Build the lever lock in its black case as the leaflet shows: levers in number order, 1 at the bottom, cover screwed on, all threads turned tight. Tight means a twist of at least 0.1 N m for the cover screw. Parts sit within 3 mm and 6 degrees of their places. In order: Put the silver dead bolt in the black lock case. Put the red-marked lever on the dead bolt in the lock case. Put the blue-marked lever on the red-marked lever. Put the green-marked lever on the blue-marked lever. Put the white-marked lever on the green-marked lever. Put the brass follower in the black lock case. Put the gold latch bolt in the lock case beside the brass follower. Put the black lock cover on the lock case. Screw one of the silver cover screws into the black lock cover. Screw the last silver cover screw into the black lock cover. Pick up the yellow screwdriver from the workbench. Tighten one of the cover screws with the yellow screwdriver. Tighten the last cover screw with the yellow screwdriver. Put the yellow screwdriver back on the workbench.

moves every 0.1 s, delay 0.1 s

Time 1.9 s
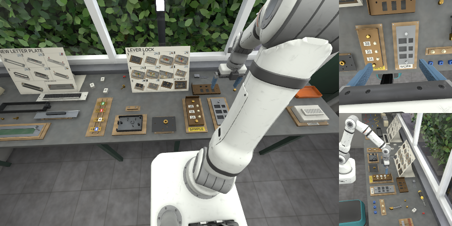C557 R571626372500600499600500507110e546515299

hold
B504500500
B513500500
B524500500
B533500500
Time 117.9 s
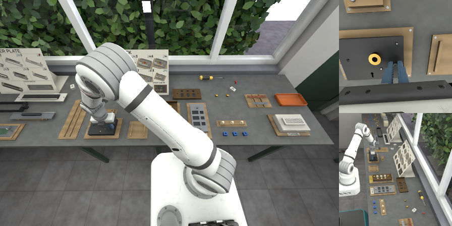C557 R414675336500600500600500496010e468546306

R500500500500553501500
R500500500500554500500
R500500500499554500500
R500500500499553500500
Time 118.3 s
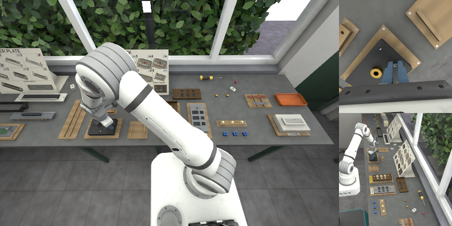C557 R414675336500600500562500421010e468546306

R500500500500553500500
R500500500500553500500
R500500500500550500500
R500500500500533500500
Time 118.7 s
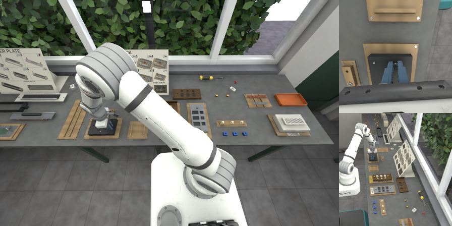C557 R414675336500600500501500400010e467546306

hold
hold
hold
R500500499500500500510
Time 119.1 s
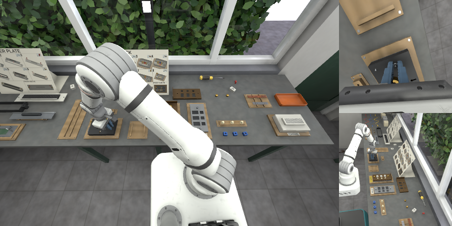C557 R414675336500600500472500404010e467546306

R500500499500500500508
hold
hold
R500495500500500500506
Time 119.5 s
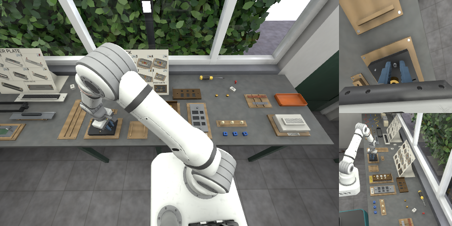C557 R414675336500600500472500404018e467546306

R500487501
R499480503500494500500
R497476507500484500500
R493480513500471500500
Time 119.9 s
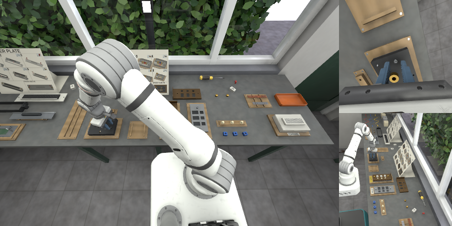C557 R413669337500600500478500403025e469544305

R490489518500460500500
R489498521500453500500
R488501521500451500500
R488500521501451500500
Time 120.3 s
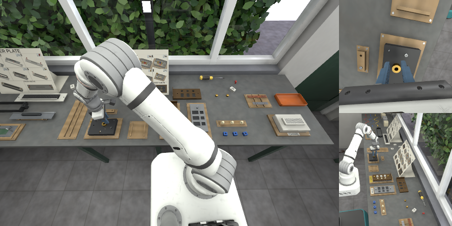C557 R409665344500600500535500406025e470544307

R488499521501451500500
R489500521500450500500
R488500521500450500500
R488500521500451500500
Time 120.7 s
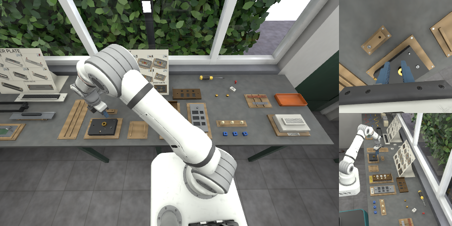C557 R404665354500600500591500459025e467552313

R488500521500451500500
R489500521500451501500
R489500521501450501500
R488501521501451500500
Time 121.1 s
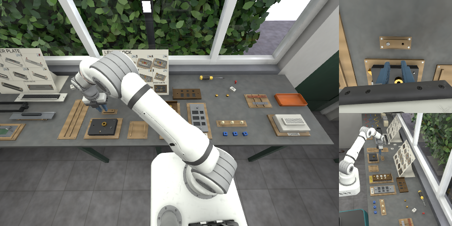C557 R399665362500600499598500520025e465557316

R489503520501453500500
R491507517500462500500
R494510511500474500500
R496512505501486500500
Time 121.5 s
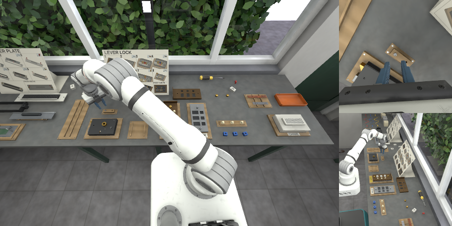C557 R395668370500600499567500574025e462566321

R499509501
R500505500500499500500
hold
hold
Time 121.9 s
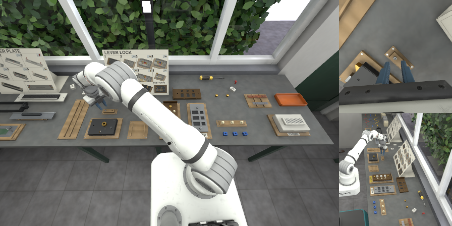C557 R394670370500600500563500577025e461568322

hold
hold
hold
R499508500
R499515500501500501500
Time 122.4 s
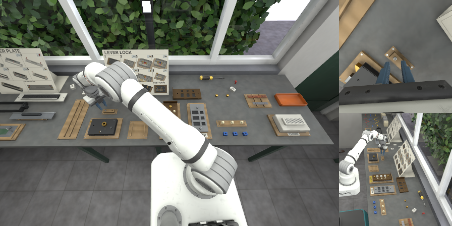C557 R394671370500600500564500577025e461569322

R499520500
R499517500
R500513499
R500508500
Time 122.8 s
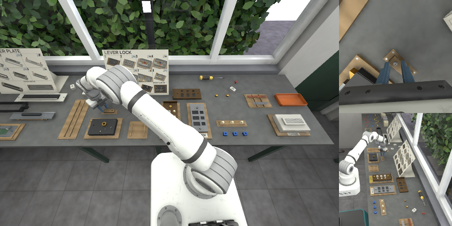C557 R394679370499600500564500577025e460573323

R500503500
hold
hold
R500500500500500500475
hold
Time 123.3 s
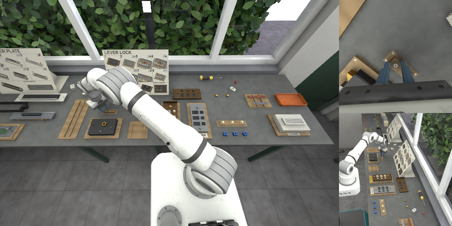C557 R394680370499600501564500577025e459573323

hold
hold
hold
hold
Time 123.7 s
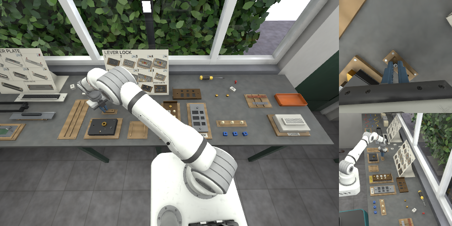C557 R394680370499600501564500577010e459573323

R500498500
R500491500
R500481499
R500470498500496500500
R500465496500489500500
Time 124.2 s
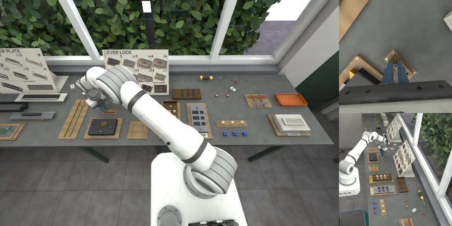C557 R394676370499600501564500577010e460571322

R498473491500474500500
R496485486500458499500
R495495484500450499500
R495498484500449499500
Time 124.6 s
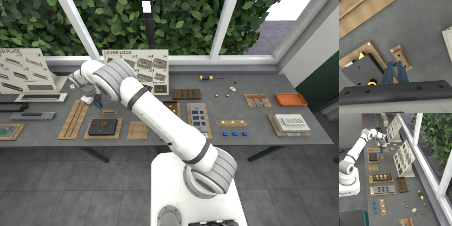C557 R393665367499600500533500594010e462564319

R496499483500449500500
R496500482501448500500
R496500483501448500500
R496500483500448500500
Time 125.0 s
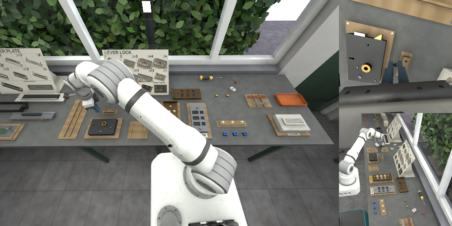C557 R391665360500600500461500592010e461562316

R495500483500448500500
R495500483500448500500
R495499483501449500500
R495499483501449500500
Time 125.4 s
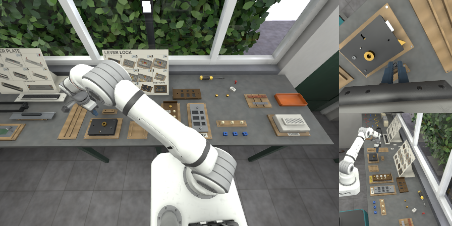C557 R389665352500600500405500532010e460560311

R496500484500448500500
R496501484500448500500
R496502484500449500500
R496505484500452500500
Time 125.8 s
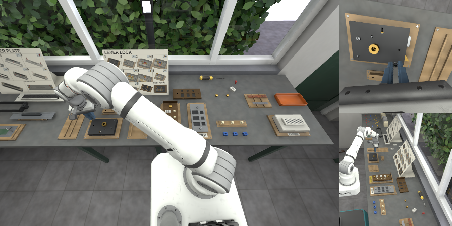C557 R387665345500600500408500460010e458559308

R497509488500463500500
R498512492500476500500
R499511496500488500500
R500508498500495500500
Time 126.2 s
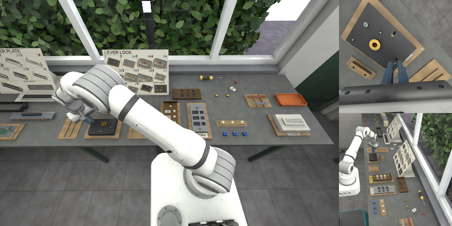C557 R386668341500600500435500424010e457560307

R500504500
hold
hold
hold
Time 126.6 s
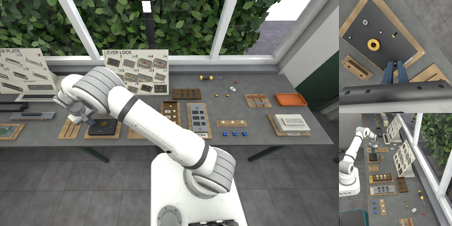C557 R386671340500600500438500421010e456561307

R500502500
R500505500
R500507500
R500506500
R501505500
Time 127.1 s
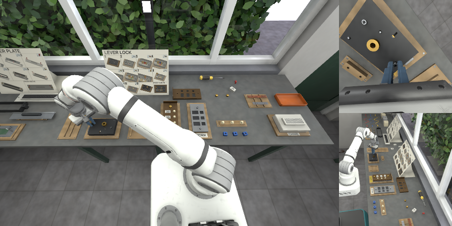C557 R386672340500600500438500421010e456562307

R501506500
hold
hold
R501502500
R501499500
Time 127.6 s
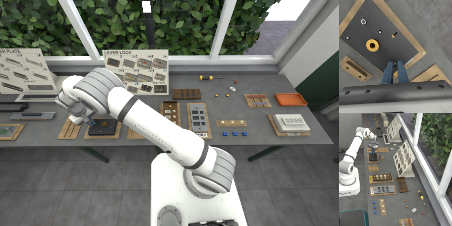C557 R386672340500600500438500421010e456562307

R501500500
R500502499
R500504499
R500506499
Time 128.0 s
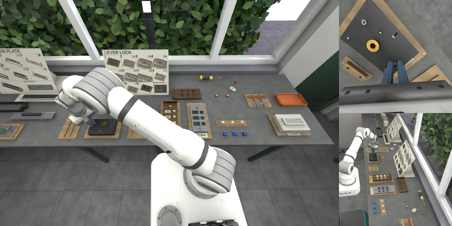C557 R386672340500600500438500421010e456562307

hold
hold
R500500500
hold
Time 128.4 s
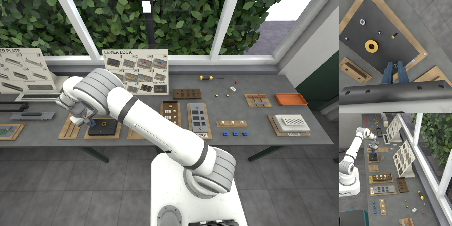C557 R386674340500600500438500421010e456563307

R500500500500504500500
R500500500500523500500
R500500500500544500500
R500500500500556500500
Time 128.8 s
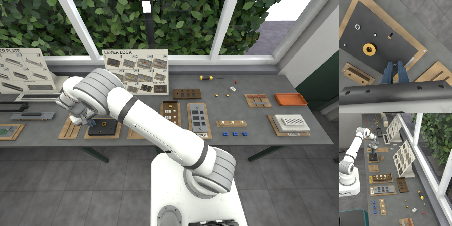C557 R386674340500600500417500444010e456563307

R500500500500558500500
R500500500500558500500
R500500500499558500500
R500500500499558500500
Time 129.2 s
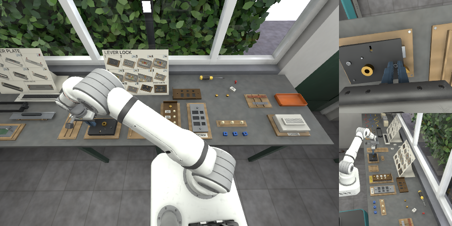C557 R386674340500600500401500514010e456563307

R501500500500558500500
R501500500500558500500
R501500500500558500500
R501500500499559500500
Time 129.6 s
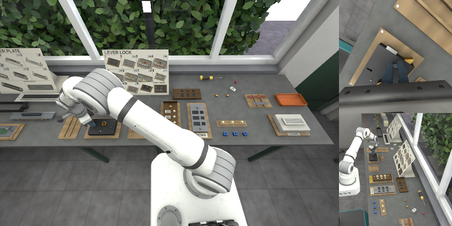C557 R386674340500600500443500582010e456563307

R501500500499559500500
R501500500499558500500
R501499499499558500500
R501499499499558500500
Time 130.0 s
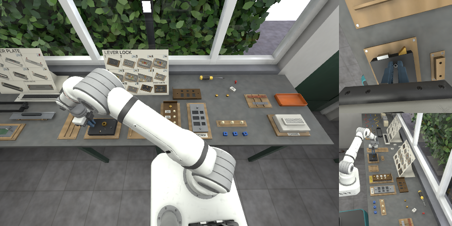C557 R386674340500600500523500597010e456563307

R501499499499558500500
R501499499499558500500
R501499499499559500500
R501499499499559500500
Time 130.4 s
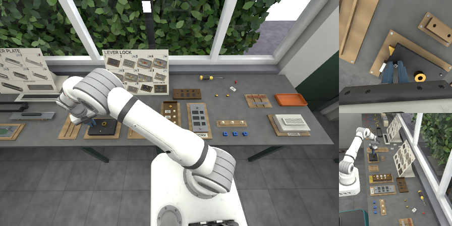C557 R386674340500600500592500539010e456562307

R501499499499558500500
R501499499499558500500
R500499499499558500500
R500499499499559500500
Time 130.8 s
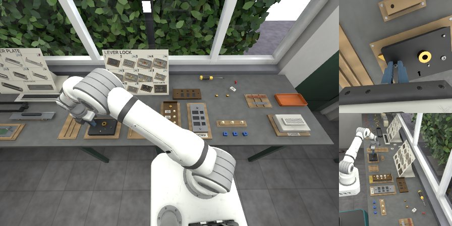C557 R386674340500600500594500467010e456562307

R500499499499559500500
R500499499499558500500
R500499499500558500500
R500499499500558500500
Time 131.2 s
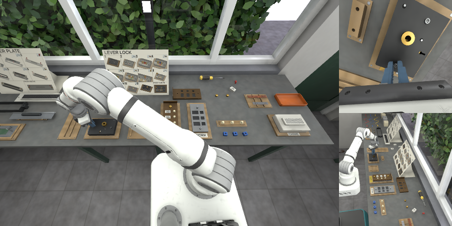C557 R386674340500600500539500408010e456563307

R500499499500555500500
R500499499499535500500
R500499499500514500500
hold
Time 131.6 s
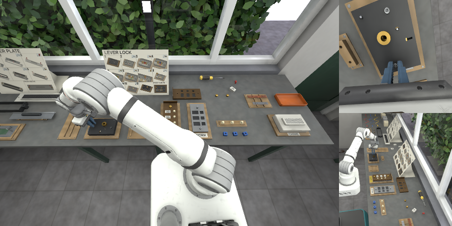C557 R386674340500600500478500402010e456563307

hold
R500499500499500501510
R500499500500500501508
R500499500500500500500
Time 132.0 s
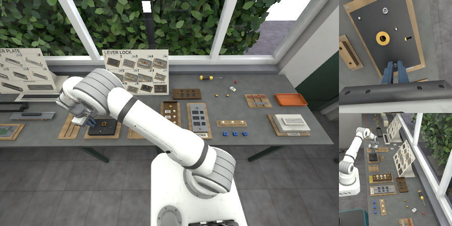C557 R386674340500600500477500403016e456562307

hold
R500500500500496500500
R500500500500476500500
R500500500500455500500
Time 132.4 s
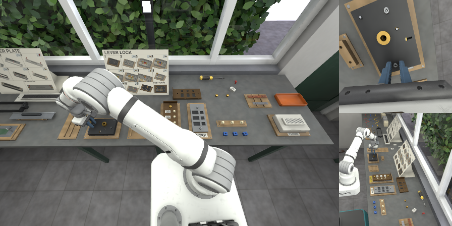C557 R386674340500600500482500402018e456563307

R500500500500444500500
R500500500500442500500
R500500500501442500500
R500501500501442500500
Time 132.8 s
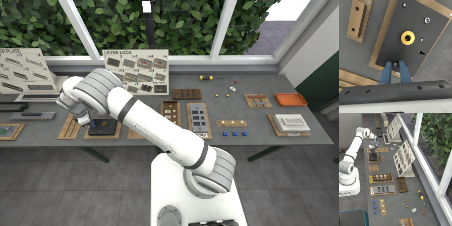C557 R386674340500600500557500418018e456563307

R501500500500442500500
R500500500500442500500
R500500500500442500500
R500500499501441500500
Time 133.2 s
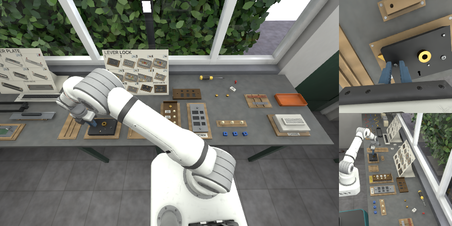C557 R386674340500600500599500487018e456563307

R500500500501441500500
R500500500501442500500
R500500500500442500500
R500500500500442500500
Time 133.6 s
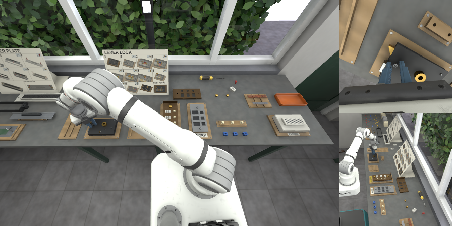C557 R386674340500600500569500572018e456563307

R500500500501442500500
R500500500501442500500
R500500500501441500500
R500500500500441500500
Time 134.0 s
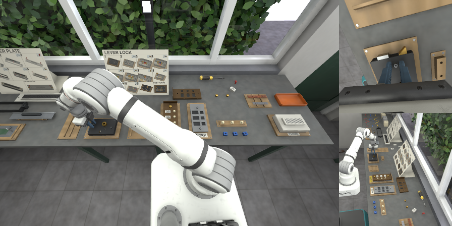C557 R386674340500600500503500600018e456563307

R500500500501442499500
R500500500501442500500
R500500499501442500500
R501500500500442500500
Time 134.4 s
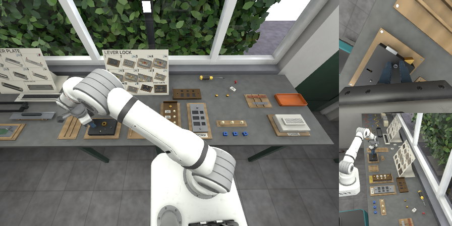C557 R386675340500600500428500569018e455563307

R500500500500442500500
R500500500500442500500
R500500500501441500500
R500500500501441500500
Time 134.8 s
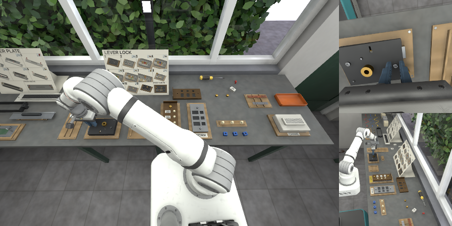C557 R386675340500600500402500483018e455563307

R500500500501442500500
R500500500500446500482
R500500500500465500500
R500500500500486500500
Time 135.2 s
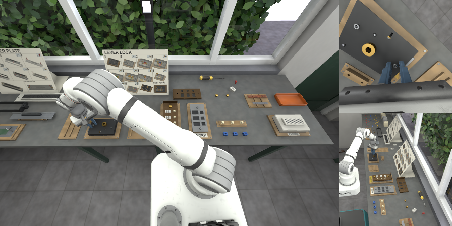C557 R386675340500600500437500423010e455563307

hold
R500500500500504500500
R500500500500523500500
R500500500500544500500
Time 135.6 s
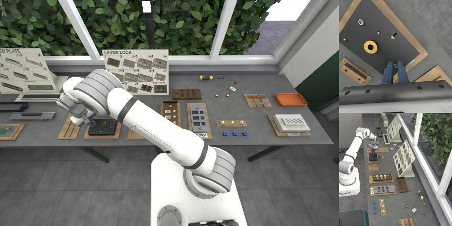C557 R386675340500600500434500424010e455563307

R500500500500556500500
R500500500500558500500
R500500500499558501500
R500500500499559501500
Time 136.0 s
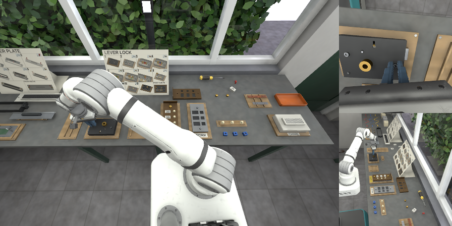C557 R386675340500600500400500503010e455563307

R500500500500559500500
R500500500500558500500
R500500500499558500500
R500500500499558500500
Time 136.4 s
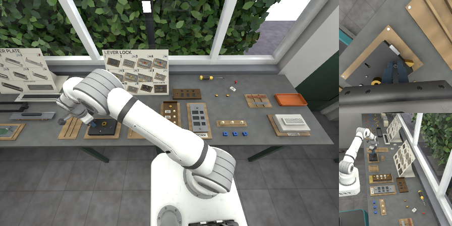C557 R386675340500600500428500569010e455563307

R500500500499558500500
R500500500500559500500
R500500499500559500500
R500500499499558500500
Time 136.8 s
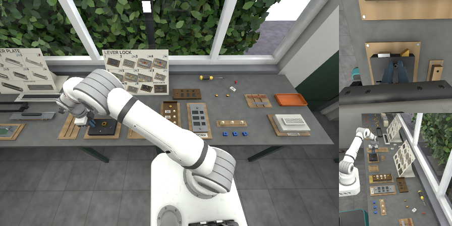C557 R386675340500600500503500600010e455563307

R500500499499558501500
R500500499500559500500
R500500499499559500500
R500500499499558501500
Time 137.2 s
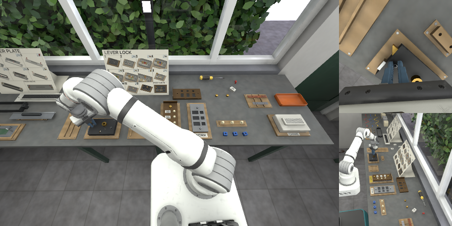C557 R386675340500600500576499565010e455563307

R500500499499558501500
R500500499500558500500
R500500499499559500500
R500500499499559500500
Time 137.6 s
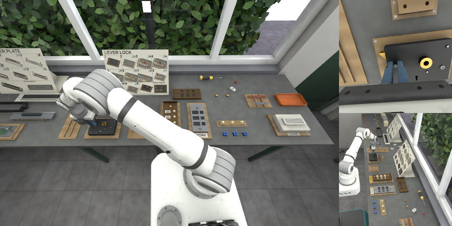C557 R386675340500600500599500487010e455563307

R500500499499558501500
R500500499500558500500
R500500499500558500500
R500500499499559501500
